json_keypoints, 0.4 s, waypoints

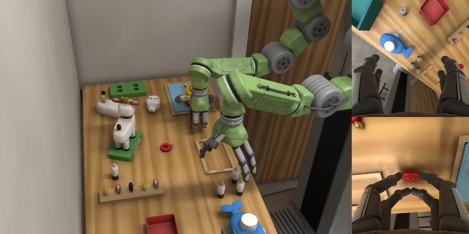R 426 -198 28, 0 0 -100, -22 -98 0, 33, tips 19 -24 146, 18 25 146, -18 7 141, -18 -7 141. L 513 241 251, -1 0 -100, 53 -85 -1, 126, tips 18 74 147, 18 -74 147, -18 -74 147, -18 74 147. Base. Camera 938 1045 1115, -25 -75 -62, -95 32 0
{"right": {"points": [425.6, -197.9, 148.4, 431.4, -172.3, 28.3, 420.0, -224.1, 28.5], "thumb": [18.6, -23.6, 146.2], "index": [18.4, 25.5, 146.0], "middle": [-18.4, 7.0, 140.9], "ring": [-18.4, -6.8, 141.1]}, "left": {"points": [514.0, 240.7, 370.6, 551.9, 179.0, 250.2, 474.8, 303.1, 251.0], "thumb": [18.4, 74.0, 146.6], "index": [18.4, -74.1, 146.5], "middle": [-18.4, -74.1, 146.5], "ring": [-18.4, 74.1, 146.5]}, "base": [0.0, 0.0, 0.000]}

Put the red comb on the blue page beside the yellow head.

{"right": {"points": [432.7, -233.7, 183.8, 446.2, -220.3, 63.7, 419.3, -248.0, 63.8], "thumb": [18.6, -9.5, 141.7], "index": [18.4, 5.1, 139.7], "middle": [-18.4, 5.2, 140.2], "ring": [-18.4, -4.6, 140.3]}, "left": {"points": [514.0, 240.5, 370.6, 551.8, 179.0, 250.1, 474.7, 303.1, 251.1]}, "base": [0.1, 0.0, 0.000]}
